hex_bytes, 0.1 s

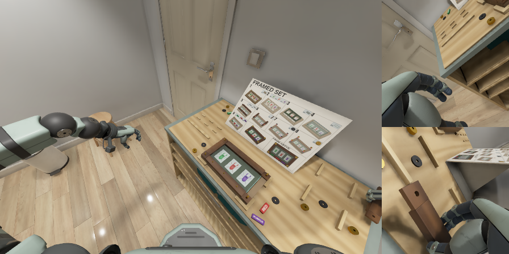R 691 539 112, 14 99 9, -61 1 79, 25, tips 13 21 104, 19 59 105, 5 58 105, -9 34 51. L -267 478 348, 0 100 -1, -57 -1 -82, 43, tips 12 -11 105, 20 -67 106, 5 -67 105, -9 -34 55. Base. Head 0 47. Camera 1451, 0 73 68, 100 0 0

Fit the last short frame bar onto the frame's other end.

8038366F27FF8017E2E237FD81A7EB80080080080080080080080D7F8800800800800800800770800800800800800800800800800800800800800800800800800
